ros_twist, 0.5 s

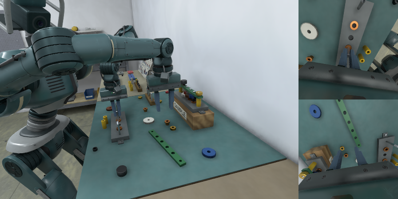R 538 -43 128, 0 0 -100, -93 -38 0, 39. L 312 36 61, 0 0 -100, -93 -38 0, 9. Base. Camera 595 -593 384, -19 91 -37, 98 17 -8

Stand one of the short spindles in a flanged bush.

right_twist: {linear: {x: 0.000, y: 0.003, z: -0.003}, angular: {x: 0.00, y: 0.00, z: 0.00}}
right_gripper: {position: 0.038}
left_twist: {linear: {x: 0.001, y: 0.001, z: 0.004}, angular: {x: 0.00, y: 0.00, z: 0.00}}
left_gripper: {position: 0.021}
cmd_vel: {linear: {x: 0.000, y: 0.000}, angular: {z: 0.000}}
